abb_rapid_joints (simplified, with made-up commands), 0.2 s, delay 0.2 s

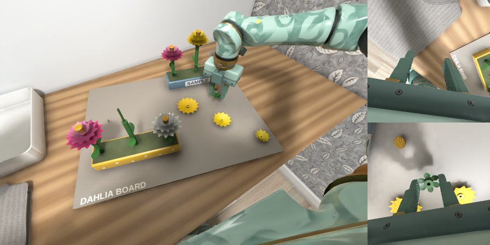R joints 115 57 -110 103 -115 93 -105, 522 -310 837, 0 0 -100, -84 -54 0, 34. L joints 143 82 -93 132 -119 144 -143, 340 342 1031, 0 0 -100, 61 -79 0, 52. Torso joints 204. Base. Head -24 54. Camera 195 -30 1226, 54 -24 -81, -41 -91 0
T_ROB_R: MoveAbsJ [114.9,56.9,-109.9,103.2,-114.9,93.1,-105.4], v10, fine, tool0;
T_ROB_R: g_MoveTo 34.1;
T_ROB_L: MoveAbsJ [142.7,81.9,-93.5,132.5,-118.6,143.6,-143.3], v10, fine, tool0;
T_ROB_L: g_MoveTo 51.9;
Set_torso [203.6];
Set_base [0.0,0.0,0.0];
Set_head [-24.0,54.0];

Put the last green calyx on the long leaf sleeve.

T_ROB_R: MoveAbsJ [120.0,48.9,-105.5,110.4,-112.9,100.1,-98.4], v300, fine, tool0;
T_ROB_R: g_MoveTo 31.3;
Set_base [0.1,0.1,0.0];
Set_head [-23.8,53.9];
